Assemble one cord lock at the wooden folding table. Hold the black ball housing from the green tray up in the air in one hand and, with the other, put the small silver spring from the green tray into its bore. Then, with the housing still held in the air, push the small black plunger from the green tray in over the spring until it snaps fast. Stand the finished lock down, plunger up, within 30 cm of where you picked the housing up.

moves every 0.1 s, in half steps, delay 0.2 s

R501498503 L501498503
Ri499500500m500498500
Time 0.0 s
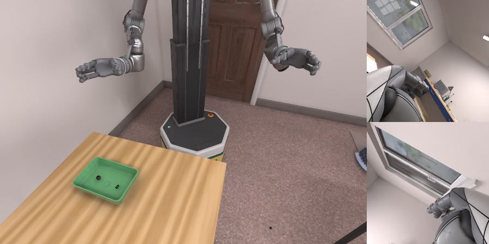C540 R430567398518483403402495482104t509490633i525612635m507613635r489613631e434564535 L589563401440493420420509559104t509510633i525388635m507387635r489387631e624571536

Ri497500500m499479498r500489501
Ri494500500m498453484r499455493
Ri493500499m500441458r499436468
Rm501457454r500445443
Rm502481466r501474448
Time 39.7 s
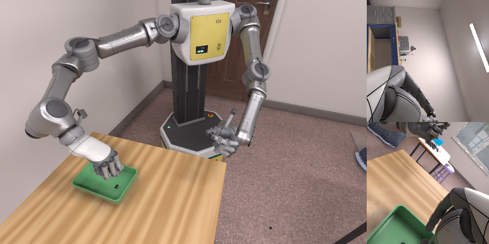C540 R438626338500599488595496468005t517535622i519566624m507547580r489543571e404566433 L517593347429439465456500590000t517461634i518438635m507451568r489453560e584600454

R501524503 Lt501466484
R504512502 Lt501466484
Lt501466484
R501498503 Lt501466484
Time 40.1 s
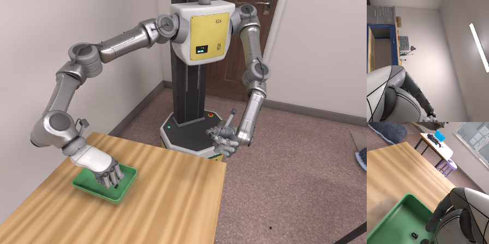C540 R437634338499599490594497467005t517535622i519566624m507547580r489543571e406570432 L517593347429439465456500590000t517461634i518438635m507451568r489453560e584600454

Lt501466484
Lt501466484
R501498503 Lt501466484
R504504502 Lt501466484
R508510502 Lt501466484
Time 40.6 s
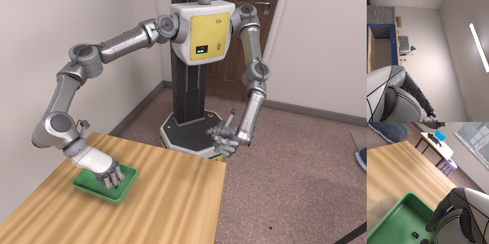C540 R437635338499599490594498467005t517535622i519566624m507547580r489543571e406571432 L517593347429438465456500590000t517461634i518438635m507451568r489453560e584600454

R512518499 Lt500466484
R514524498 Lt500466484
R510522498497498501500 Lt500466484
R504516500 Lt500466484
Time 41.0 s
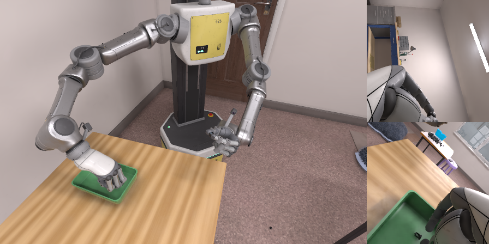C540 R439638338499599490594498467005t517535622i519566624m507547580r489543571e407572431 L517593347429438465456500590000t517461634i518438635m507451568r489453560e584600454

R503508504 Lt500466484
R503504504 Lt500466484
R501500503 Lt500466484
Lt500466484
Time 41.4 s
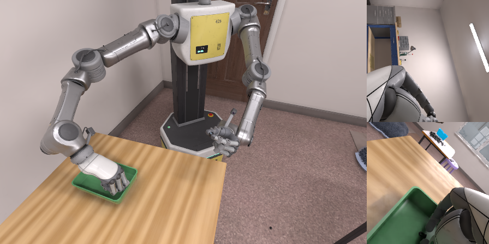C540 R439642337499599489595498468005t517535622i519566624m507547580r489543571e408575431 L517593347429438465456500590000t517461634i518438635m507451568r489453560e584600454

Lt500466484
Rt501504500i500496500 Lt500466484
Rt501505500i500495500 Lt500466484
Rt501505500 Lt500466484
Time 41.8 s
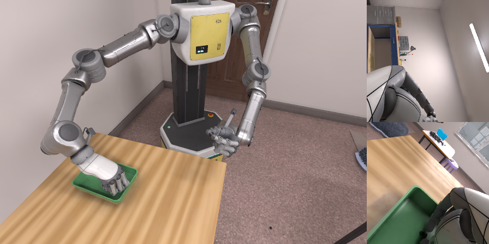C540 R439642337499599489595497468005t517536622i519566624m507547580r489543571e408575431 L517593347429438465456500590000t517461634i518438635m507451568r489453560e584600454

Rt501505500i501495500 Lt500466484
Rt501505500i501495500 Lt500466484
Rt500501499i500499499 Lt500466484
Rt500501499i500499499m500500499r500500499 Lt500466484
